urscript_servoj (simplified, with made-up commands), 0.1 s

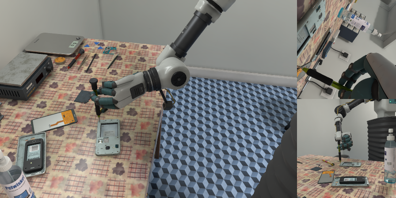R joints -47 59 82 -100 -43 90, 297 -570 120, 54 -81 -20, 83 55 2, 4, tips 15 37 124, 24 57 125, 6 57 125, -10 37 58, -21 40 53. Torso joints 401. Camera 508 -36 577, -45 -62 -65, -82 58 1
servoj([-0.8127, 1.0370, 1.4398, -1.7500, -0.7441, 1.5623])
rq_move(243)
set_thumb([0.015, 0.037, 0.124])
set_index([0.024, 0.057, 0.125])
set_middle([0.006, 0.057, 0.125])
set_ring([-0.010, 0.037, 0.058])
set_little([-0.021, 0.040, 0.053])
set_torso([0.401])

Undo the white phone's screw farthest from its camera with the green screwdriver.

servoj([-0.8554, 1.1734, 1.2982, -2.1722, -0.8322, 2.0174])
rq_move(255)
set_thumb([0.018, 0.064, 0.112])
set_index([0.021, 0.044, 0.120])
set_middle([0.005, 0.042, 0.117])
set_little([-0.021, 0.041, 0.053])
